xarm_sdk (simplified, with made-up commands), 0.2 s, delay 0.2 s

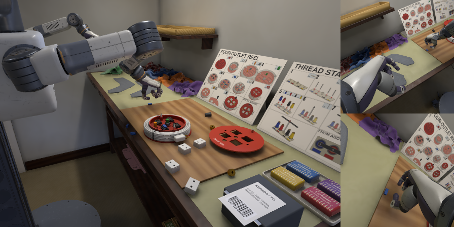R 568 0 841, 3 -1 -100, 99 -13 4, 14, tips 17 26 106, 17 68 108, 7 44 74, -10 40 66, -21 39 59. L 422 359 1030, -10 -36 -93, -97 23 2, 27, tips 15 -14 124, 21 -77 125, 6 -34 76, -9 -32 67, -20 -34 61. Base. Camera 69 -959 1225, 49 78 -39, 85 -53 0
right.set_servo_cartesian([568.2, -0.1, 840.6, 178.0, 0.2, 82.7])
right.set_gripper_position(127)
right.move_thumb(17.3, 26.3, 106.3)
right.move_index(17.5, 67.8, 107.8)
right.move_middle(6.6, 43.6, 74.5)
right.move_ring(-9.5, 40.1, 65.6)
right.move_little(-20.9, 38.9, 59.3)
left.set_servo_cartesian([421.9, 359.2, 1030.1, 178.9, -21.9, -102.9])
left.set_gripper_position(239)
left.move_thumb(15.1, -13.6, 124.4)
left.move_index(21.4, -77.0, 124.8)
left.move_middle(5.6, -34.2, 76.3)
left.move_ring(-9.4, -32.5, 66.7)
left.move_little(-20.1, -34.1, 61.1)
base.move(0.0, 0.0, 0.0)

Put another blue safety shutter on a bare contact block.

right.set_servo_cartesian([563.0, 18.9, 807.6, 177.9, 0.2, 83.2])
right.set_gripper_position(156)
right.move_thumb(16.7, 24.1, 106.4)
right.move_index(16.9, 69.9, 107.7)
right.move_middle(6.6, 43.6, 74.6)
right.move_ring(-9.6, 40.1, 65.7)
right.move_little(-20.7, 38.9, 59.3)
left.set_servo_cartesian([422.1, 359.6, 1029.8, 178.9, -22.0, -102.9])
left.set_gripper_position(238)
left.move_thumb(15.3, -13.6, 124.4)
left.move_index(21.4, -76.8, 124.8)
left.move_middle(5.6, -33.9, 76.5)
left.move_ring(-8.9, -32.3, 67.2)
left.move_little(-18.8, -33.8, 61.7)
